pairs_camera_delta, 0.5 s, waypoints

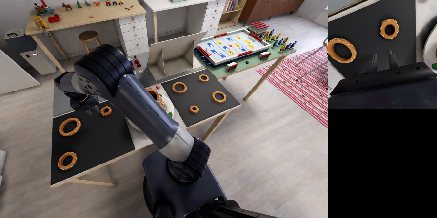R -384 16 694, 1 55 84, 92 -34 22, 29. Base. Camera 694, 0 -54 -84

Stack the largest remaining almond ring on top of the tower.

position x=-126 y=+53 z=+32 rotation rx=+0.4 ry=+0.1 rz=+0.0 | base forward=+0 left=+0 turn_left=+0.0
